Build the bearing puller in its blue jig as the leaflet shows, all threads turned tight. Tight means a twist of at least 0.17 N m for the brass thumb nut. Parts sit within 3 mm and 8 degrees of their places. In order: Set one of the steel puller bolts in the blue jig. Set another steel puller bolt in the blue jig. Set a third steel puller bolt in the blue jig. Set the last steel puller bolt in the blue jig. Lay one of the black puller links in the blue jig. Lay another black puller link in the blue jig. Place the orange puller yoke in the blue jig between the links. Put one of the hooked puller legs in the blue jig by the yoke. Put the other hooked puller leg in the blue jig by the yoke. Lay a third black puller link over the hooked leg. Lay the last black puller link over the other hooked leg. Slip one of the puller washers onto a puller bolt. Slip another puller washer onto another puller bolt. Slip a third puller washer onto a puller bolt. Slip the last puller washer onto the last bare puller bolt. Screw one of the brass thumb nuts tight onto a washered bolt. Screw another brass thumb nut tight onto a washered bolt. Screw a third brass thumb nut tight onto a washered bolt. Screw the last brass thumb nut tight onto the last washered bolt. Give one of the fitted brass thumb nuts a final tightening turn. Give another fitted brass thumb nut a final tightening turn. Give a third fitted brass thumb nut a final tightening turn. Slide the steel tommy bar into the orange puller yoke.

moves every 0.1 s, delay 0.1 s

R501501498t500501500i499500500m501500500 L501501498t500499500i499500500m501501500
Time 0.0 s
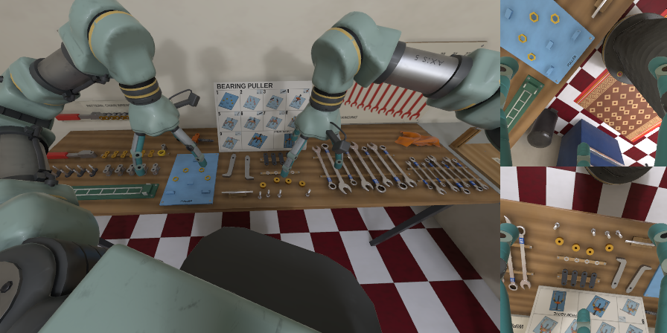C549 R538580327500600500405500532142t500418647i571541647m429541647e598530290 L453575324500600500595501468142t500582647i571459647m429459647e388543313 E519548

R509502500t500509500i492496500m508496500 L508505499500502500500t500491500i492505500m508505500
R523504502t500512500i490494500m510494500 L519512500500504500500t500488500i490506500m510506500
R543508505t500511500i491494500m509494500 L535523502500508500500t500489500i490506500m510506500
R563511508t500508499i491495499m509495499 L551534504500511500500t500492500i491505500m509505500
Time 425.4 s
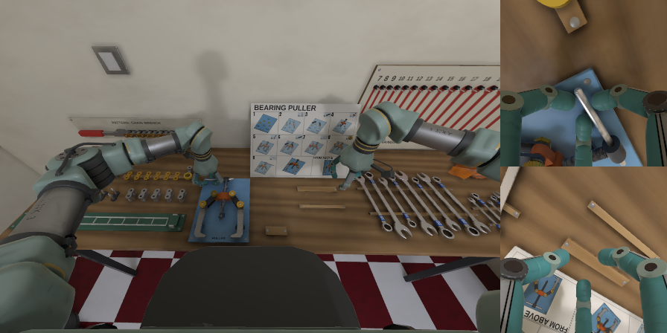C546 R583616343500600500401500488037t500474647i523513647m477513647e628552286 L460638357500600500497500600018t500517633i515491633m485491633e406570308 E500546

Lt500500499i499500499m501501499
Lt500498498i496502497m504502497
L500500498t500498498i496502497m504502497
L503499498t500497499
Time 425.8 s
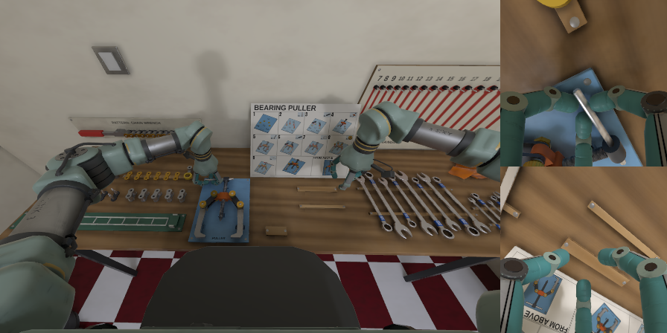C546 R583616343500600500401500488037t500474647i523513647m477513647e628552286 L460638357500600500497500600012t500516632i512493631m488493632e406570308 E500546

L506498498
L510497498t500497499
L513497498i499502500
L514498498m501502499
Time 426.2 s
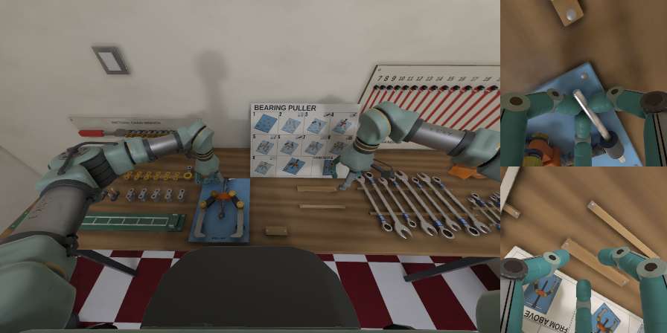C546 R583616343500600500401500488037t500474647i523513647m477513647e629552286 L462638357500600500497500600009t500514632i509494630m491494631e407570309 E500546

L513499498t500497498
L511499498m502503499
L509499498
hold
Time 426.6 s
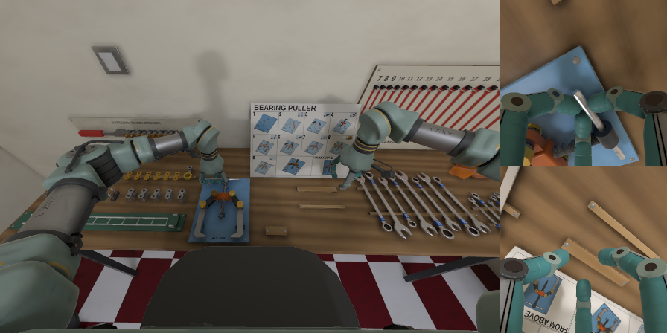C546 R583616343500600500401500488037t500474647i523513647m477513647e628552286 L466637357500600500497500600008t500514632i509494631m491494631e410570310 E500546

hold
hold
hold
L502500498
L504501498
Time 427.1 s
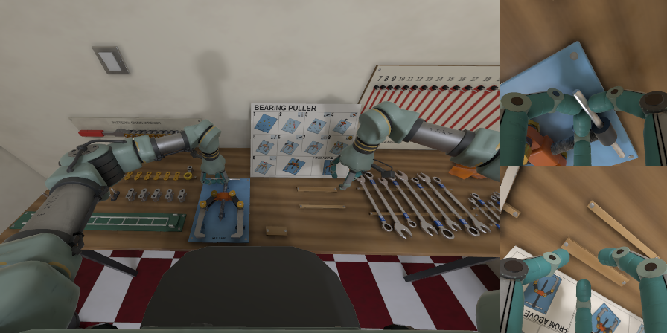C546 R583616343500600500401500488037t500474647i523513647m477513647e629552286 L467637357500600500497500600006t500514632i509494631m494495630e411570311 E500546

hold
hold
hold
Lt500498499i498501499m498501501
Lt500499500i499500500m499500501
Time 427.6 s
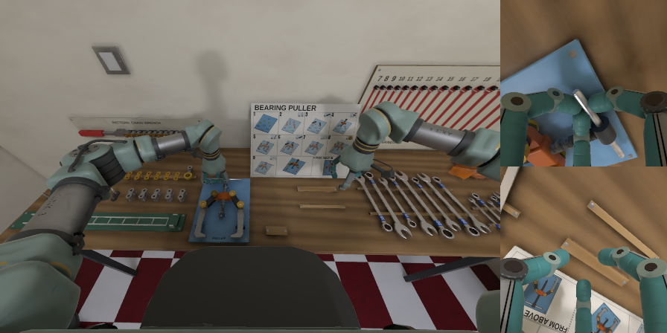C546 R583616343500600500401500488037t500474647i523513647m477513647e629552286 L467637357500600500497500600006t500514632i509494631m495495629e412570311 E500546

Lt500501500i501500500m499500500
Lt500502500i502499500m497499500
Lt500504499i503498500m496498500
Lt500504500i504497500m494497501
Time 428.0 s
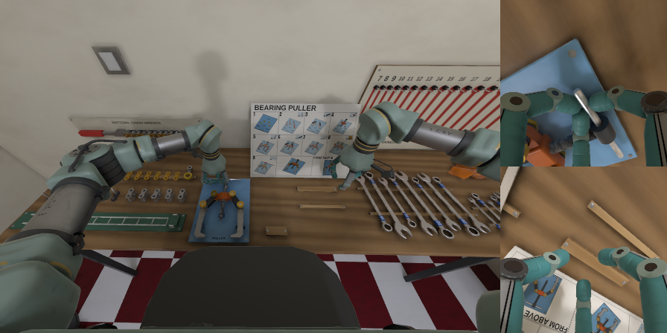C546 R583616343500600500401500488037t500474647i523513647m477513647e629552286 L468637357500600500497500600007t500516633i510494631m496494629e412570311 E500546

Lt500506500i507496501m485494504
Lt500504500m481493505
Lt500502500m479492507
L503501497500500500500m479493507
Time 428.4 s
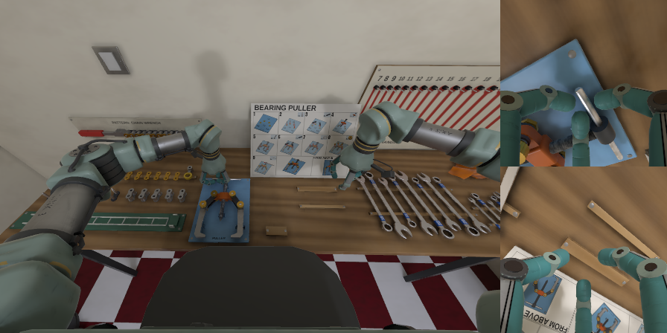C546 R583616343500600500401500488037t500474647i523513647m477513647e629552286 L467637357500600500497500600018t500522633i516490632m493492627e412570311 E500546

L504502497i501499500m478493508
Lm478494508
L505501497i501500500m478494508
L503494496m479496507
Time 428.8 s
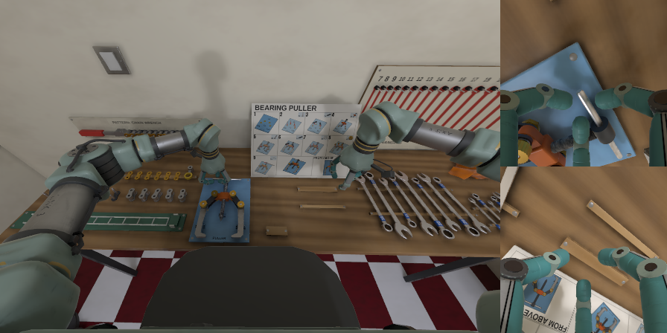C546 R583616343500600500401500488037t500474647i523513647m477513647e629552286 L467636357501600500497500600026t500522632i518489632m485488629e412570311 E500546

R500501499 L501483496m484497506e508497504
L500465492m487498506e503484504
L500447486m492498504
L498435478m509502498
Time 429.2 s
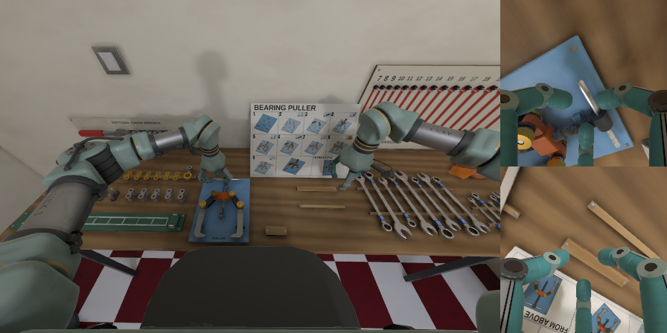C546 R583616343500600500401500488037t500474647i523513647m477513647e628552286 L468632356501600500497500600037t500522632i519489632m467486636e411568311 E500546

L499431473m514503496
L499440473m514504496
L499452478
L499470485
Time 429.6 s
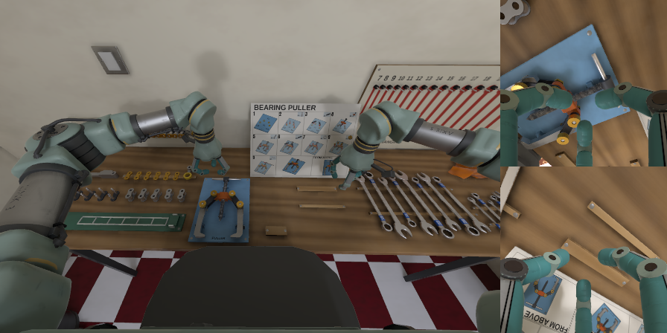C546 R583616343500600500401500488037t500474647i523513647m477513647e628552286 L467611350500600501497499600030t500522632i519489632m477487634e407555310 E500546

hold
hold
hold
hold
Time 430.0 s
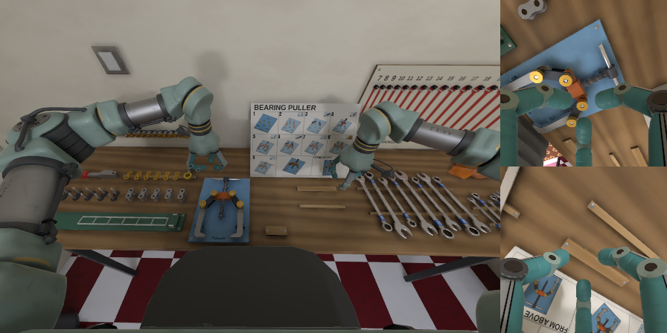C546 R583616343500600500401500488037t500474647i523513647m477513647e628552286 L467604347500600500497500600028t500522632i519489632m480489633e406550310 E500546

hold
hold
hold
hold
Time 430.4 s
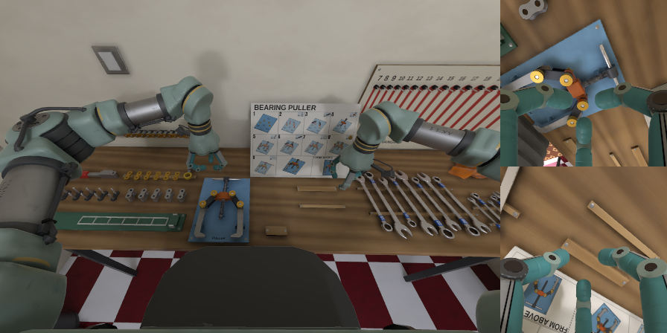C546 R583616343500600500401500488037t500474647i523513647m477513647e628552286 L467604347500600500497500600028t500522632i519489632m480489633e406550310 E500546

hold
hold
hold
hold
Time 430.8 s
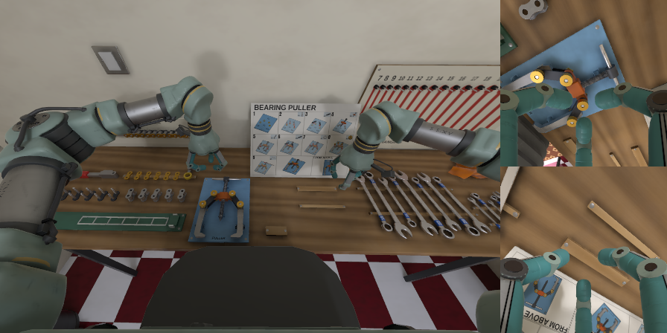C546 R583616343500600500401500488037t500474647i523513647m477513647e628552286 L467604347500600500497500600028t500522632i519489632m480489633e406550310 E500546

done
